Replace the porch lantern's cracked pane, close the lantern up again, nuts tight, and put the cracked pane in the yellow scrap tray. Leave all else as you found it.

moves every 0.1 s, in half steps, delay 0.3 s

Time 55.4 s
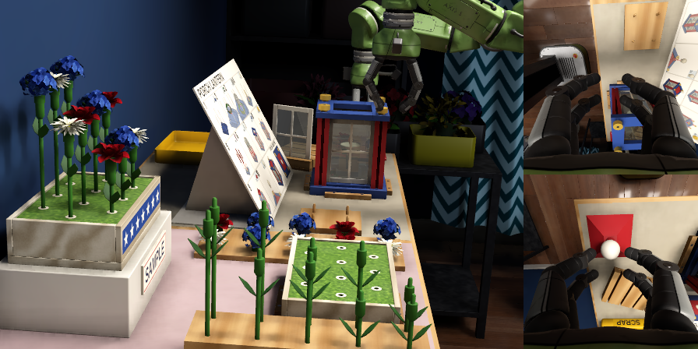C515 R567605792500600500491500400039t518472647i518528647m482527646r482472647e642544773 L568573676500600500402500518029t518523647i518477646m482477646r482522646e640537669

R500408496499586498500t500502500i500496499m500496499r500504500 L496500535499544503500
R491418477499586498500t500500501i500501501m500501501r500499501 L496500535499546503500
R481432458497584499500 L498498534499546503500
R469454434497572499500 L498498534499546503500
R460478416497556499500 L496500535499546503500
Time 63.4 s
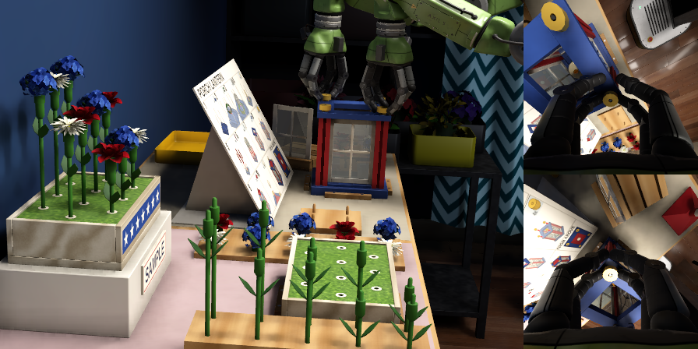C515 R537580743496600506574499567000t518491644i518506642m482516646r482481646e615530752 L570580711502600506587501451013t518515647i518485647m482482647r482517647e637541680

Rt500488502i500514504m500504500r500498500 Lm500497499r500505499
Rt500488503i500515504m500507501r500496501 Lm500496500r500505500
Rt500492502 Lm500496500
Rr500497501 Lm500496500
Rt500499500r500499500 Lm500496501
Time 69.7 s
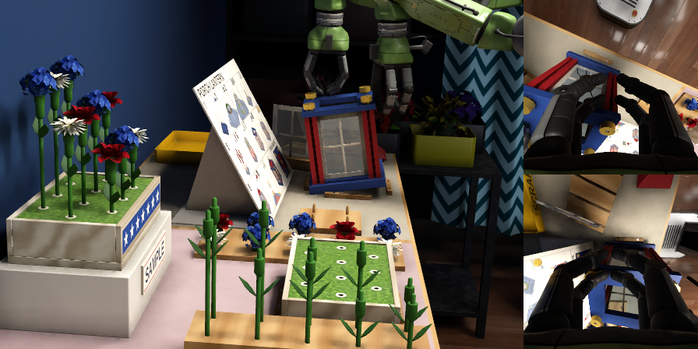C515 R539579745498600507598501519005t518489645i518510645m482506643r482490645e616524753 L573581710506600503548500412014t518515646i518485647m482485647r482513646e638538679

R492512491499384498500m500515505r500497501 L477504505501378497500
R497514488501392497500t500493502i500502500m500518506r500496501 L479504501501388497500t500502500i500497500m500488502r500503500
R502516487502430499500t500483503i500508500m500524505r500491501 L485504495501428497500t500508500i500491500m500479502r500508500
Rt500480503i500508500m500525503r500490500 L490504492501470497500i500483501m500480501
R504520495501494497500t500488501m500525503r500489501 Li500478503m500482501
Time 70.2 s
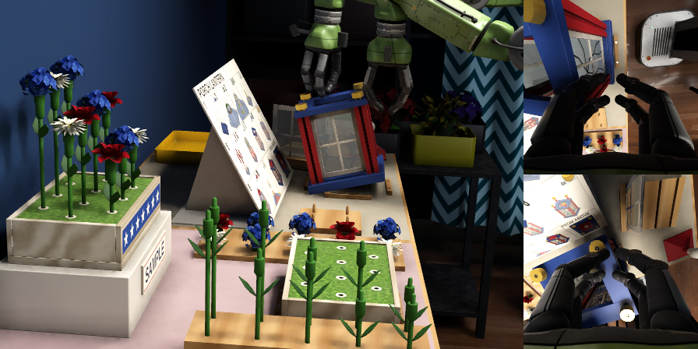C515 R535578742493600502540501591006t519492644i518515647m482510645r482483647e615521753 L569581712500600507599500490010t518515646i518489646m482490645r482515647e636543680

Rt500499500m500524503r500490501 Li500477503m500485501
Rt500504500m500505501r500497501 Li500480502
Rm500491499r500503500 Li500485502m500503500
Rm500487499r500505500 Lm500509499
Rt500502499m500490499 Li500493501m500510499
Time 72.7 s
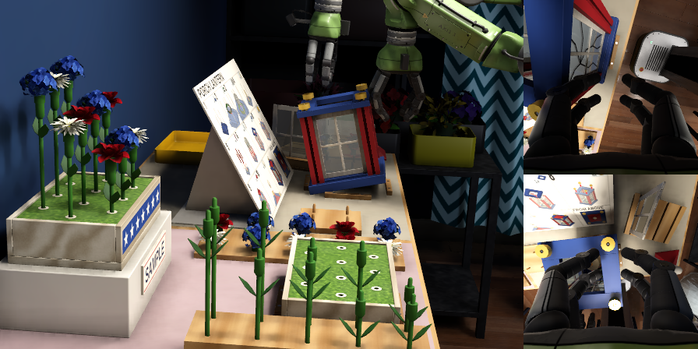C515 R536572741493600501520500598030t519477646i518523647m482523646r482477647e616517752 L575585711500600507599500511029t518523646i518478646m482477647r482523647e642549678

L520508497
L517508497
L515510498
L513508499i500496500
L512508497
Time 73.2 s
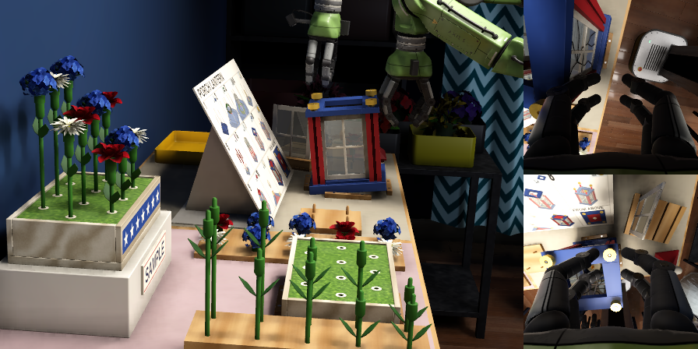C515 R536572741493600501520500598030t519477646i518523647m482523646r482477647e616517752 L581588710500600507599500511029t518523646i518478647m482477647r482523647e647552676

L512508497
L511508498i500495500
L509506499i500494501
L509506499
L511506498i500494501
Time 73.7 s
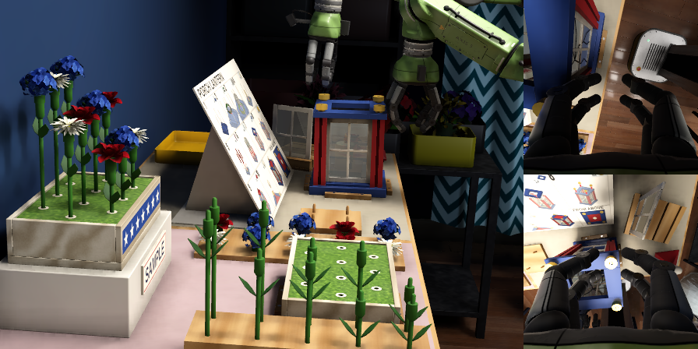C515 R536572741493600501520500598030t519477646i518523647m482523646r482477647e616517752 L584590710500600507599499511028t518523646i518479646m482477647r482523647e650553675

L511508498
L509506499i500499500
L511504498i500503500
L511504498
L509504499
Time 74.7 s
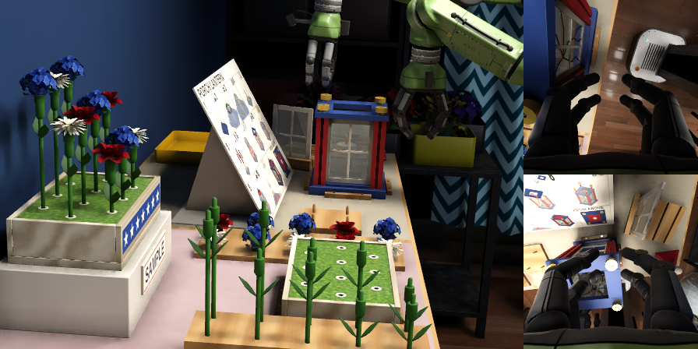C515 R535572741493600501520500598030t519477646i518523647m482523646r482477647e616517752 L588593709500600507599499512030t518523646i518476647m482477647r482523647e654556674

hold
hold
hold
hold
L503478501
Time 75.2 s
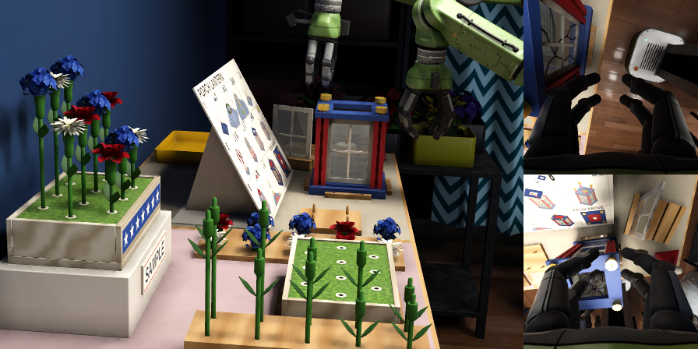C515 R535572741493600501520500598030t519477646i518523647m482523646r482477647e616517752 L591593709500600507599499512030t518523646i518477647m482477647r482523647e657556673

L504456500
L507434500500502500500
R503498501500504500500 L506424499498512501500
R504498500498520501500 L497444499498544504500
R503498498497540502500 L487474498499576506500
R503500498496564500500 L482490497498592508500
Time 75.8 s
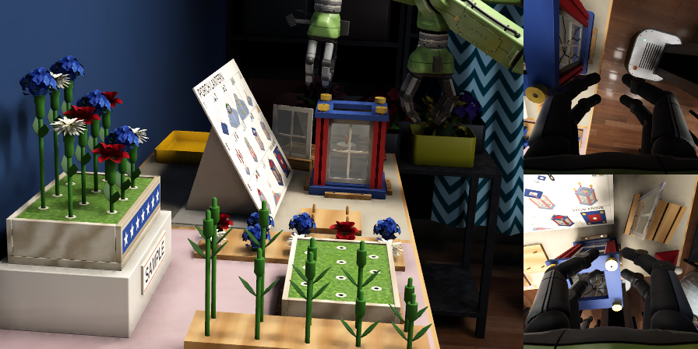C515 R535572741493600501520500598030t519477646i518523647m482523646r482477647e616517752 L591583709500600507599500510030t518523646i518477647m482477647r482523647e656552673

R503500498493584500500 L480496498498596508500
R505500497492596498500 L481498500497596507500
R505500497492600498500 L483496499497596507500
R505500497493602500500 L482496497496596509500
R507500496493602500500 L482496497496596509500
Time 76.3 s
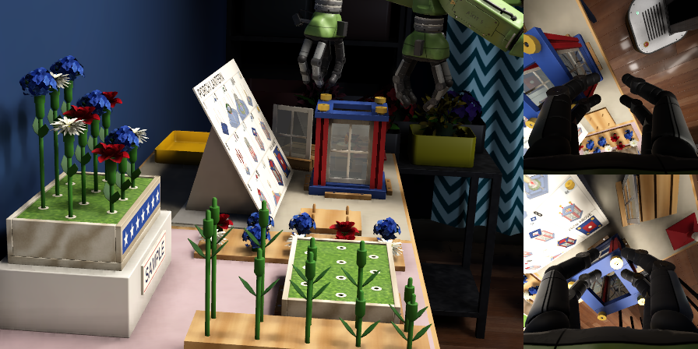C515 R536572740494600500575504566030t519477646i518523647m482523646r482477647e615520752 L586577708499600506574505433030t518523646i518477647m482477647r482523647e653542674

R507500496492600498500 L483496499497596507500
R505498497493600497500 L483496499496596505500
R503500498493602497500 L483496499494596506500
R502500496493602497500e496506500 L483498499495596508500e492470502
R505500497493600497500 L483498499497596507500e488476503
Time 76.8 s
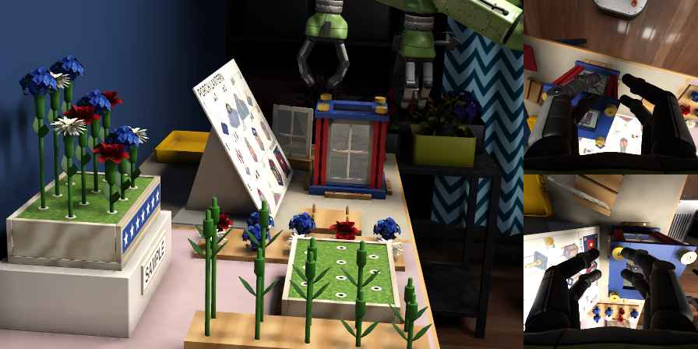C515 R537572739495600499599505487030t519477646i518523647m482523646r482477647e615523752 L581576708498600505502505400030t518523646i518477647m482477647r482523647e651538675

R505498497493600497500 L483496499496596505500e486482504
R505500497492602495500e496504500 L482496497494596506500e483492506
R505498497493602497500e494498501 L482496497494596506500e481496507
R506500499495600496500 L482498497493596504500e483492506
R506500499494600494500e497500499 L483496499493596504500e483492506
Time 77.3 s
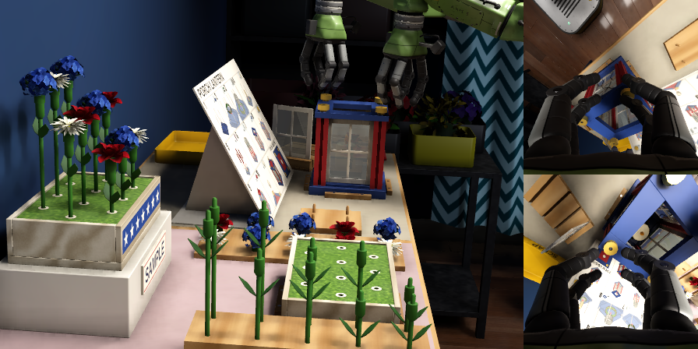C515 R537573738496600497547499412030t519477646i518523647m482523646r482477647e614526752 L576576707497600504423500437030t518523646i518477647m482477647r482523647e648532676

R505500497494602494500 L483496499493596504500e483494506
R505500497494602494500 L483496499493596504500
R505500497494602494500 L482496497495596503500
R505498497496600493500e497500502 L482496497495596503500e482492504
R505500497496600493500 L483498499492596502500
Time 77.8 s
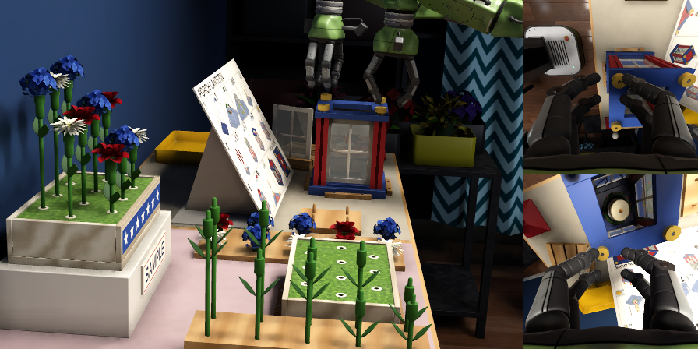C515 R538573737497600495456495411030t519477646i518523647m482523646r482477647e614527752 L570576707496600502402495521030t518523646i518477647m482477647r482523647e644530677

R505498497497600495500 L483496499492596502500
R505498497497596495500 L485496498492592502500
R505500497497588495500e497500499 L486496497495582503500e486498504
R506500499497568495500 L490496499497562502500
R504498500498546497500 L494498499497542502500
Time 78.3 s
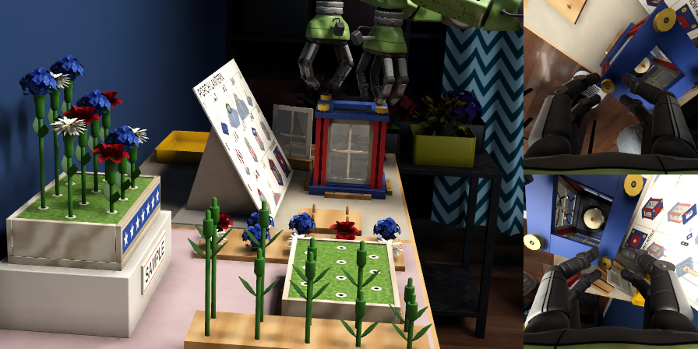C515 R538573736498600494400497492030t519477646i518523647m482523646r482477647e614530752 L564575706495600500463498593030t518523646i518477647m482477647r482523647e639525678

R504498500499522498500 L498498501498520501500
hold
L503500501500500500500
R503498501500500500500
hold
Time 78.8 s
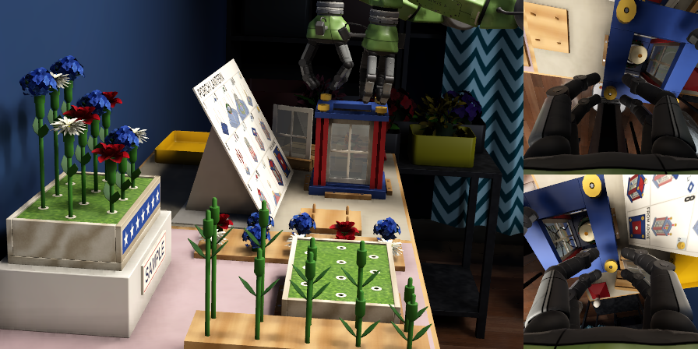C515 R539574736498600493404500528030t519477646i518523647m482523646r482477647e614530752 L562575706494600500496500600030t518523646i518477647m482477647r482523647e638525679

hold
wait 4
R506512501 L504512500
R504528502501500502500 L504526500
R503532501 L504530500
R502524499t500502500i500497500m500498500r500503500 L502522499501500502500t500498500i500504500m500503500r500496500
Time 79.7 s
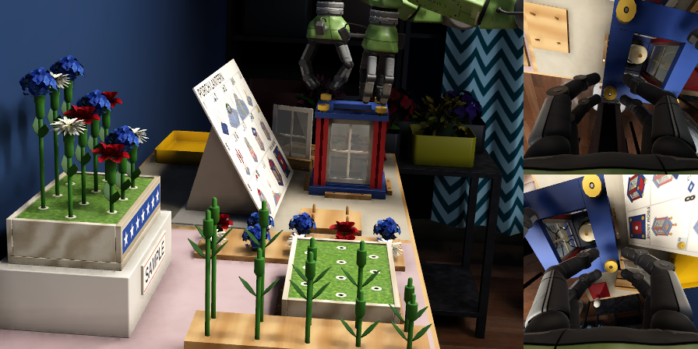C515 R539574736498600493404500528030t519477646i518523647m482523646r482477647e614530752 L562575706493600500496500600030t518523646i518477647m482477647r482523647e638525679

R504512500t500504500i500495500m500496500r500505500 L502512499t500495500i500506500m500506500r500494500
R504502500t500504500i500495500m500496500 Li500506500r500494500
R503498501t500504500i500495500m500496500r500505500 Lt500495500i500505500m500502500r500494500
Rt500504500i500496500m500496500r500504500 Lt500499500i500502499m500503499r500498499
Rt500504500m500499500r500501500 Lt500497498i500506497m500508497r500493497
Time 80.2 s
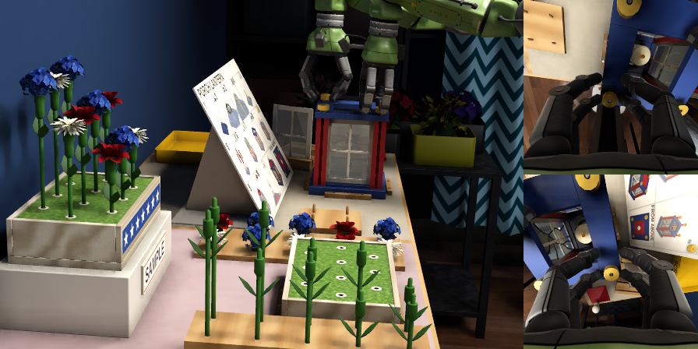C515 R539580736498600494404500528024t519479646i518520647m482521646r482480647e615533752 L562581706493600500496499600023t518520646i518481647m482480647r482520647e639528678

R503500501500498500500t500502499i500496498m500496498r500505498 Lt500496498i500508496m500510496r500491496
Rt500503498i500493497m500492497r500509497 Li500506498
R503498501r500509497
hold
hold
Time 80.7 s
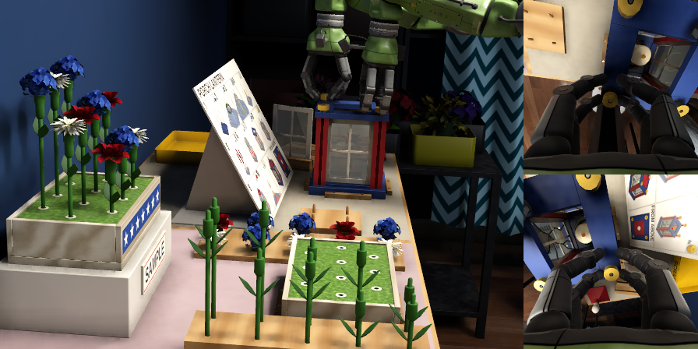C515 R539580736498600494404500528013t519485646i518514646m482519646r482482647e615533752 L562581706493600500496500600009t518514645i518489644m482481647r482518646e639528678

R509498499500452500500 L505500492500452500500r500492498
R516498499500404500500 L506500487500404500500
R518498503500386500500 L510500487500386500500m500510497
R518498506500384500500 L514500489500382500500
R517498508500384500500 L516500492500382500500
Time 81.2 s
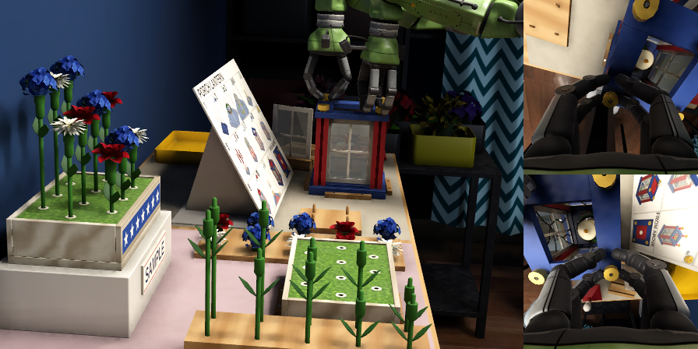C515 R540580736499600493400500504006t519486644i518509644m482518646r482483647e615533752 L563581705494600498473500596006t518513645i518491644m482480647r482518646e638529678

R516498511500384500500 L520500497500382500500
R514498515499382498500 L523502507502382499500t500499500i500502500m500513497r500494498
R510498517499382498500 L524502516502380499500m500512497
R503498520499382498500 L522502524502380499500t500499500
R495500519497382499500m500499500 L515506528502380499500t500499500r500498500
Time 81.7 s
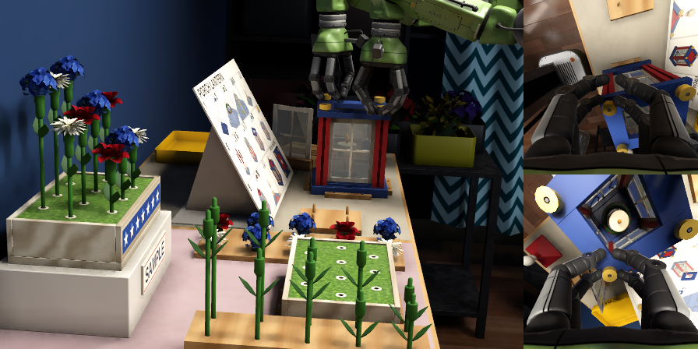C515 R544580737505600497449500414006t519486644i518509644m482516645r482479647e616530753 L565581699498600492403500522006t518513645i518491644m482481646r482510644e638533678

R488502515497382499500e499490498 L507506531503380501500t500499500i500501500m500504500e496508505
R486502511499390498500e500500496 L503504528503388501500t500503502i500492503m500488506r500506503e499496503
R490502504500430500500 L502500522502430499500m500482509
R500502496498472501500
Re502474496 L497502514500496500500m500475512
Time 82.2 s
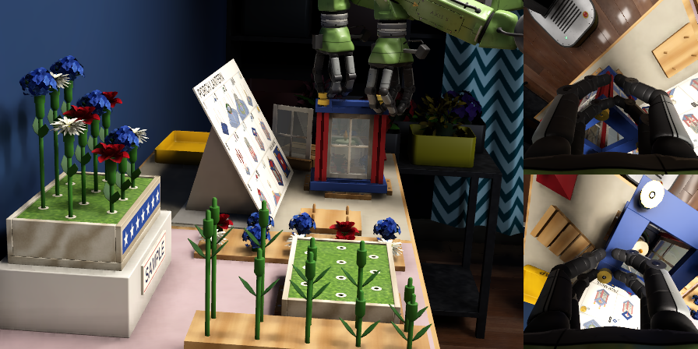C515 R544580743506600504551500414006t519486644i518509644m482512644r482473649e616526753 L571580702505600495435500424003t518512645i518493644m482502638r482512645e637536679

R501502494r500517495 Li500499500m500472512
Re498470497 Lm500469512
Lm500466512
Lm500462513
Lt500502500i500498500m500451512r500501500
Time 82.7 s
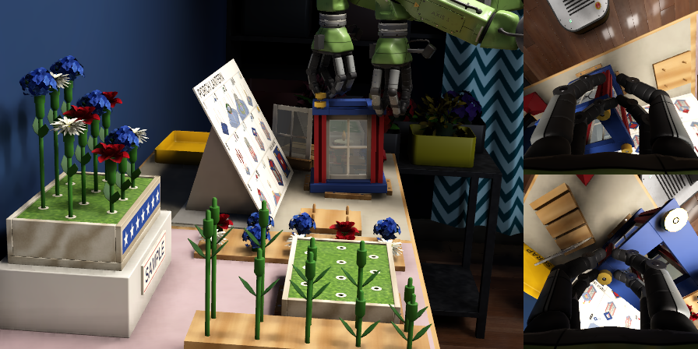C515 R543580744505600505567501426006t519486644i518509644m482512644r482474648e616527753 L572581702505600497452500412014t518515646i518485647m482504638r482516647e638536678

Rt500497501i500504501m500504501r500513496 L498502515t500508500i500492500m500440509r500507499
R501500494t500491502i500512502m500510502r500505497 L499502514t500512500i500488500m500431505r500511499
Rt500487502i500517502m500514502r500500498 L504504514m500432504r500510500
R503500498i500514502m500512502 L506508513t500505500
R502500503r500505498 L504512514m500445501
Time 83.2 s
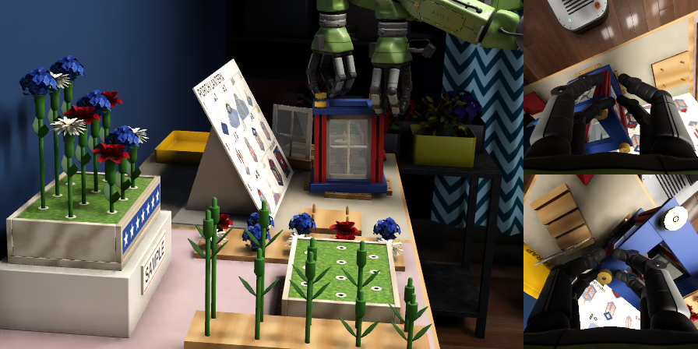C515 R543580743505600505567501426013t519483645i518513645m482515645r482471649e615527753 L571580701504600496453499412027t518522647i518479647m482496641r482521646e638536678

R500500504499500498500m500505501r500506498 L508516514m500449501
Rm500505501r500506498 L510516513
R503500505i500501500m500505501r500506498 L512516512
R503498505m500505501r500506499 L513512513
R503496505r500506499 L513508513
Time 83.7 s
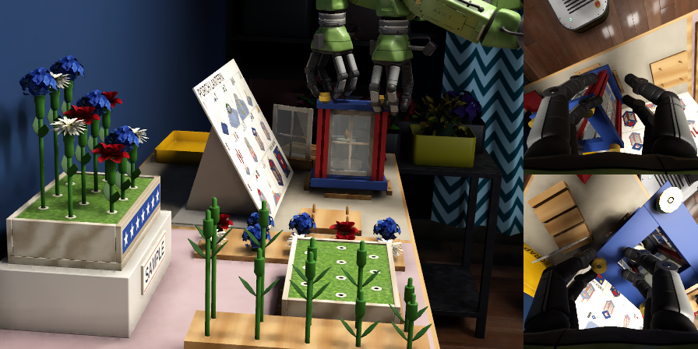C515 R543579742505600505568500427037t519473647i518526647m482525646r482471647e615526753 L571579700504600498452500412038t518527647i518473647m482480643r482527647e639535677

R503494505m500504501r500506499e499500498 L511506514e498488504
R505494504e499502498 L510506513e498486504
R505492504r500507499 L510504513m500458499
Rm500498500r500507499 L510504513m500461499
R502494503 L512502512m500465499
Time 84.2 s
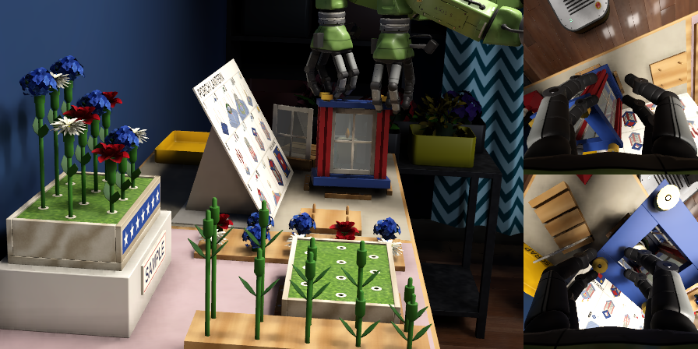C515 R543578743506600505568500427038t519473647i518527647m482529647r482471647e615526753 L572577700505600498452501412038t518527647i518473647m482471645r482527647e640533677

R502494503 L511502510m500469499
Rr500498500 L509504511496502498500m500475499
Rm500498499r500496501 Lm500482500
R502498503r500496501 Lm500490500
Rm500498499r500497501 Lm500500501
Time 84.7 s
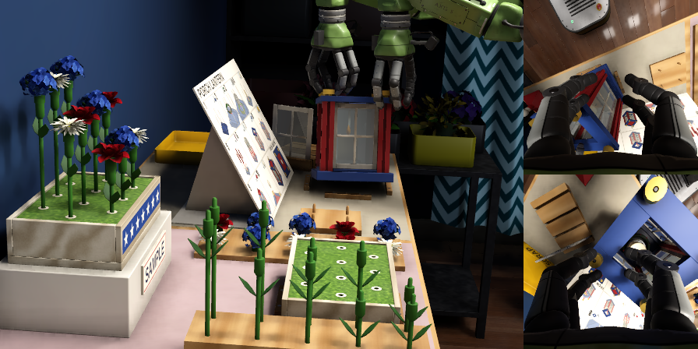C515 R543577743506600505568500427038t519473647i518527647m482529647r482478646e615526753 L572576700505600498453501412038t518527647i518473647m482455648r482527647e640532677

Lm500505501
Lm500509500
Rm500498500 Lm500511500
Rm500499500 Lm500512499
R499500503 Lm500512499
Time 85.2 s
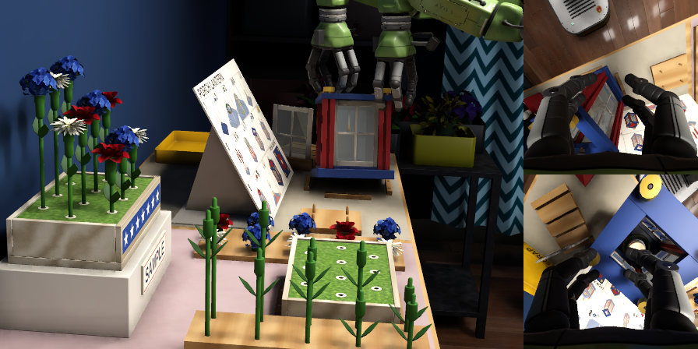C515 R543577743505600505568500427038t519473647i518527647m482527646r482474647e615526753 L573577700506600497452501413038t518527647i518473647m482454649r482527647e640532677

R499502503m500501500 Lm500510498
Lm500506498
Rr500498500 Lm500503499
hold
Rr500497500
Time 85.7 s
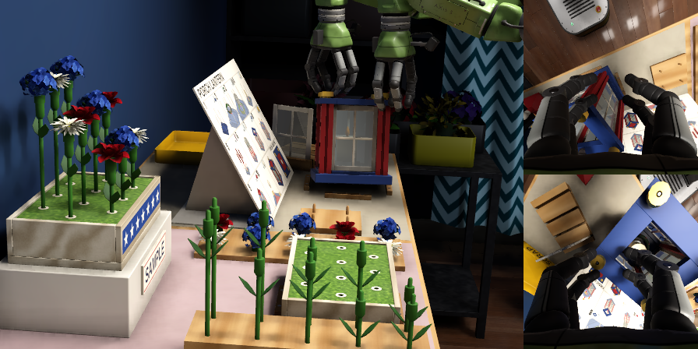C515 R543577743505600504568500427038t519473647i518527647m482527646r482475646e615526753 L573577701506600497452500412038t518527647i518473647m482473647r482527647e640532677

Lm500495501
Lm500494501
hold
Rr500501500 Lm500499500
Rt500502500i500498500m500498500r500502500 Lt500498500i500502500m500502500r500497500
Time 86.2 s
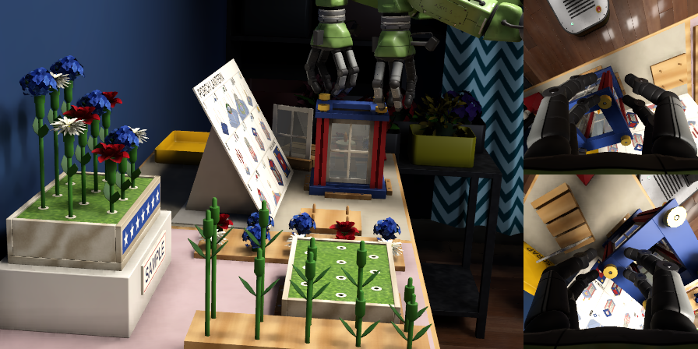C515 R543577743505600504568500427038t519473647i518527647m482527646r482472646e615526753 L573577701506600497452500412038t518527647i518473647m482475646r482527647e640532677

R503502501i500497500 L498498508i500504499m500503499r500496499
R501508502t500506498i500491497m500491498r500508498 L495498519t500493498i500510497m500510498r500490497
R499512503t500501500i500499500m500500501r500500501 L492506521t500499500i500501500m500500501r500499500
R501512502t500505499i500493499m500493499r500507499 L493514516t500495499i500506499m500506499r500493499
R503508501t500499501i500503501m500502501r500499501 L496518509t500502501i500497501m500497501r500504501
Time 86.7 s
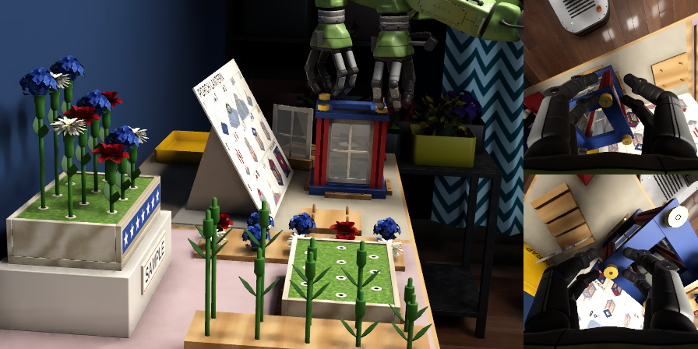C515 R543578743506600505568500427034t519475646i518525647m482525646r482474646e615526753 L572577702506600497452500412034t518525646i518475646m482475646r482524646e639532678

Rt500500501i500500501m500499501r500501501 L502518503t500500501i500500501m500501501r500500501
Rt500503501i500497501m500501501r500503501 L504512500t500497501i500502501m500503501r500502501
Ri500496500r500505500 Lr500501501
Rt500505500i500495500r500506500 Lt500495500i500504500m500505500r500501500
Rt500501499i500499499m500497499r500502499 Lt500495500i500505500m500505500
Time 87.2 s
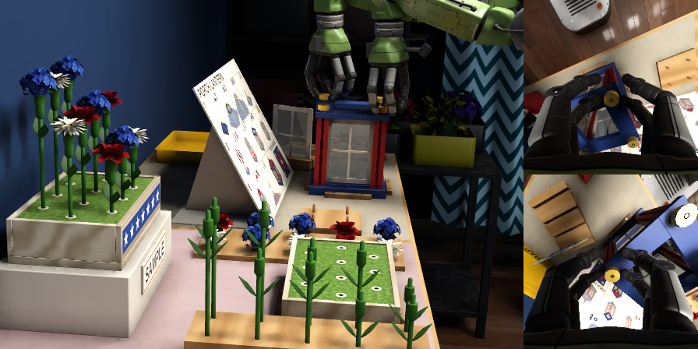C515 R542580743506600504568499427028t519477647i518522646m482522647r482477647e615527753 L571581705506600497452500412029t518523647i518478646m482478646r482522646e637534679

Rt500505498i500493498m500490497r500508497 Lt500497499i500504499m500504499r500495499
Rt500509496i500486495m500484494r500514494 Lt500493497i500511496m500511496r500487496
Rt500513495i500482493m500480492r500519492 Lt500488495i500517493m500518493r500479493
Lt500488495i500517493m500519492r500479493
Rt500504499i500493497 Li500510496
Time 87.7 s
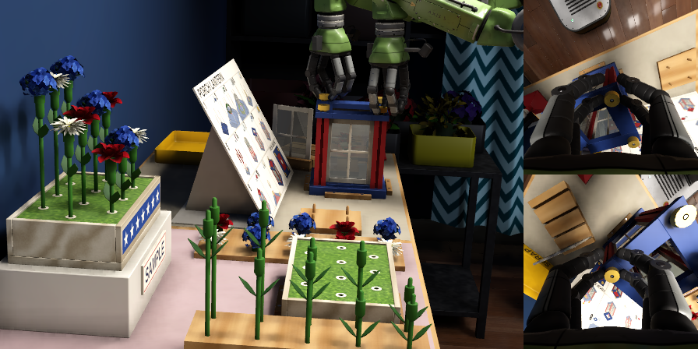C515 R542580744506600504568499427010t519486645i518512644m482519646r482483646e615527753 L571581705506600497452500412012t518514646i518486645m482484646r482520646e638534679

Rt500498501i500503501m500490497r500510497 Lt500497499i500504498m500516494r500484494
R501496502500494500500t500493503i500509504m500497500r500503500 L504502500500494500500t500504502i500494503m500506499r500494499
R498496504500456500500r500503499 L506502506500456500500t500506502i500492503m500504499r500496499
R493498507498412501500t500499501i500501501m500490497r500510497e497496499 L507502512500412500500t500507503i500490504m500501501r500497501e492508502
R488498507498388501500t500507497i500490495m500482493r500517493 L505502516499388498500r500496501e492506502
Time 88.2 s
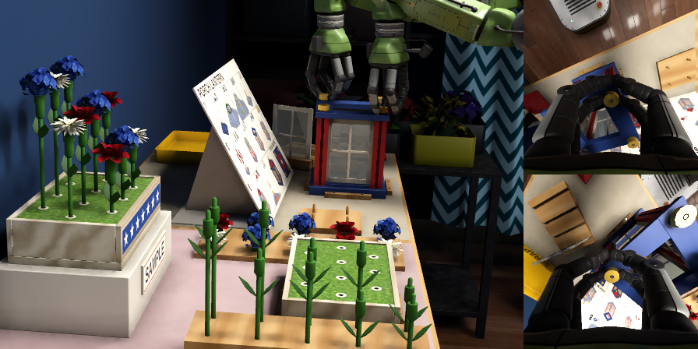C515 R542580743506600505568499427000t519491643i518505642m482519646r482483646e615527753 L571581705506600497452500412000t518508643i518495642m482484645r482518646e638534679

R487498506500388500500t500509496i500487494m500481492r500519492 L502502515501388497500m500502501r500494501e492510502
R492500502501428502500 L502502511502426499500i500499501e494510501
R500498500501472502500t500502499i500498499m500486494r500516493 L502504503500470500500m500503500r500491498
Rt500495502i500508503m500496498r500505498 Lr500489497
Rt500493503i500510504m500498500r500503499 Lm500504500r500488496
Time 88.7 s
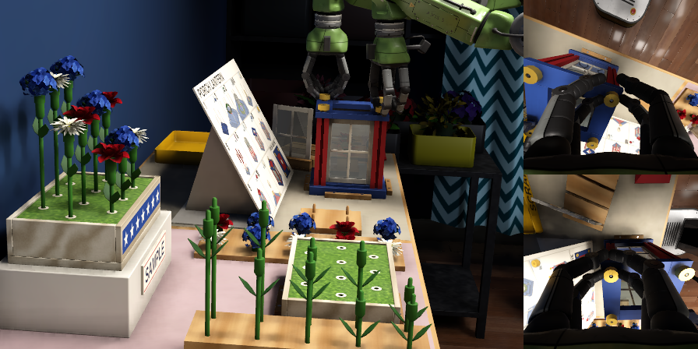C515 R539580745500600507600499503000t519492643i518504641m482517646r482483646e615525753 L571581709506600502533500406014t518515647i518485646m482483647r482521649e637537679

R503498501500496500500t500496502i500506503m500496499r500506498 L506504501501494497500r500487495
R497498499500462500500t500504499i500495498m500488496r500514495 L503504505501460497500m500505500r500485495
R492498498500422500500t500509496i500487494m500482493r500520492e497496499 L499504510501418497500m500505499r500484494e494510501
R490498495500400500500 L496504512502398499500m500506499r500483493e492516502
R491498494500400500500i500493497m500483493e498474501 L495504515502398499500r500482493e489524505
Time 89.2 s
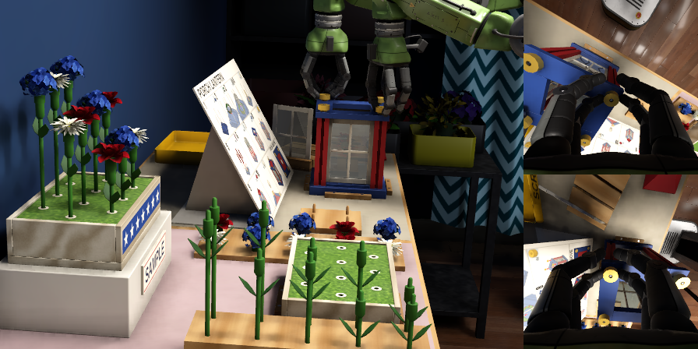C515 R538580745499600507599500517007t519487645i518510644m482517646r482482646e615525753 L570580709506600503546500411014t518515647i518485647m482483647r482521649e637538680

R496498498500434500500t500498500i500503501m500491496r500511496e498472501 L501504516503432498500m500504499r500481492e490520504
R501498502497474499500t500493503i500510504m500498499r500503499 L507504519503472498500r500480493e495508503
R505500504 Lm500499500r500480492
Rt500499500i500501500m500490496r500508497 Lr500480493
R505500504t500508496i500490495m500482493r500516493 L509506518m500498501r500479492
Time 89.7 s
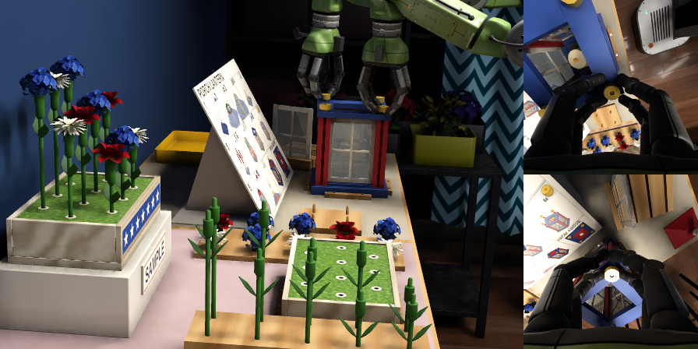C515 R535580743495600506567499574001t519489644i518507643m482519646r482484646e615521753 L568581709502600505591500459014t518515647i518485647m482489645r482520647e635541680

Rt500509496i500487494m500480492r500517493 Lm500498501
Rr500517493 Lm500497502r500479492
Ri500495498m500481493 Lt500504500i500496500m500493502r500482493
Rt500496502i500505503m500491498r500507498 L507504512t500509500i500490500m500485502r500488494
Rt500493503i500510504m500496499r500501500 L505500509t500511500i500488500m500480502r500492495
